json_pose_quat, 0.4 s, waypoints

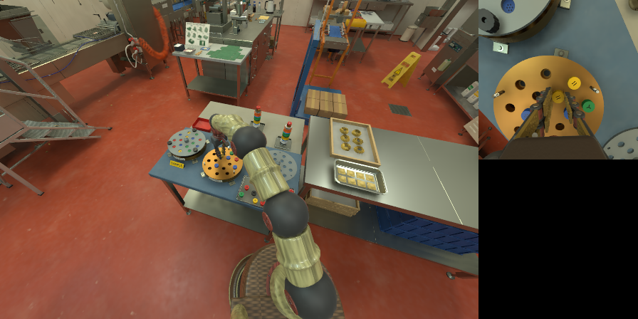R 749 295 930, 0 0 -100, 64 -77 0, 26. Camera 57 194 1761, 61 -2 -79, -2 -100 0
{"arm": {"position": [0.749, 0.295, 0.930], "rotation": [0.001, 0.940, 0.341, 0.002], "gripper": 0.026}}

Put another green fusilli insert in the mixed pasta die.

{"arm": {"position": [0.749, 0.295, 0.929], "rotation": [0.000, 0.940, 0.341, 0.003], "gripper": 0.036}}
